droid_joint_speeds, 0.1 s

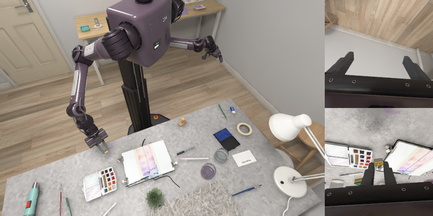R joints -65 0 50 102 -43 -5 22, 59 -495 871, 48 -13 -87, 27 96 0, 19. L joints -31 7 25 121 25 -69 31, 304 517 979, 23 52 -82, -94 34 -4, 110. Torso joints 900. Base. Camera 560 -644 1776, -34 51 -79, 84 54 -1

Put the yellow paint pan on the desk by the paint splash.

[0.43, -0.50, 0.34, 0.03, -0.04, -0.41, 0.03, 0.86, -0.01, 0.02, 0.00, 0.03, 0.01, -0.04, 0.00, 0.00, -0.012, 0.000, 0.000, 0.00]
